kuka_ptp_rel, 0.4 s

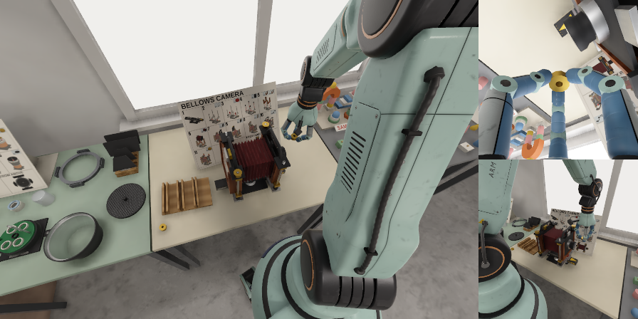R joints 31 17 117 4 41 -47, 363 -220 228, 1 -1 -100, 98 22 1, 20, tips 0 -17 146, 17 10 146, -14 8 146. Torso joints 310. Base. Camera 33 177 771, 50 -26 -83, -46 -89 0

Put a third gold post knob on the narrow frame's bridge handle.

PTP_REL {A1 -4.00, A2 -15.03, A3 8.10, A4 -1.14, A5 7.07, A6 1.10}
GRIP(4.8)
